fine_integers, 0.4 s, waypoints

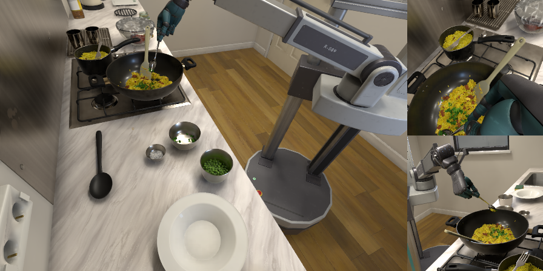R 261 -785 254, 70 4 -71, -43 -77 -47, 0, tips 16 43 122, 17 54 121, 7 33 71, -8 29 64, -17 31 56. Camera 943 -339 584, -64 -22 -74, -39 92 6
26141,-78540,25441,-25192,8716,-10059,0,1598,4282,12237,1732,5394,12050,706,3317,7092,-799,2895,6405,-1711,3093,5626

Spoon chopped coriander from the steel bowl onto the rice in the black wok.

32504,-69925,26287,-21135,14014,-8946,0,2161,6985,10738,2074,3397,11158,745,3284,6980,-832,2857,6343,-1590,3093,5697
